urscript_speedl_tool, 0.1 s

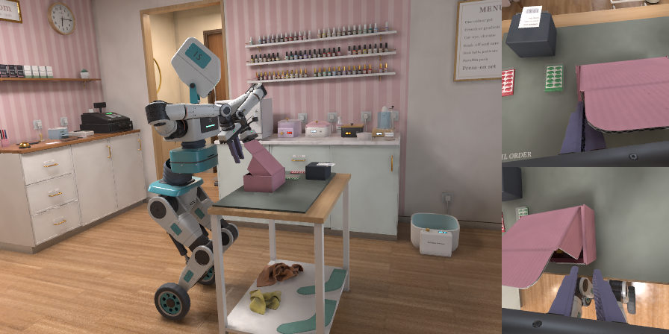R -71 315 1764, 23 92 32, -51 39 -76, 26. L 46 358 1974, 48 85 -21, -34 -3 -94, 2. Base. Camera 496, -1 20 98, 100 5 0

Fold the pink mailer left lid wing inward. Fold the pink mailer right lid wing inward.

speedl(in_tool([-0.022, -0.051, -0.074, 1.36, -0.85, 0.81]), a=5) # right
rq_move(204) # right
speedl(in_tool([0.000, 0.000, 0.000, 0.00, 0.00, 0.00]), a=5) # left
rq_move(255) # left
set_base([0.000, 0.000, 0.00])
